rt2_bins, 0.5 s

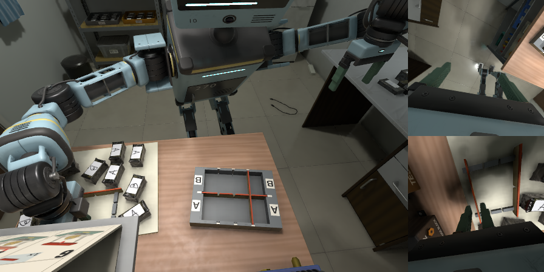R 565 -511 68, 0 0 -100, -99 13 1, 20. L 449 294 248, 0 0 -100, 0 -100 0, 110. Base. Camera 810 -266 595, -63 19 -76, 29 96 0

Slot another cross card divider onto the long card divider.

0 129 129 119 128 128 126 208 128 128 128 128 128 128 0 128 128 128
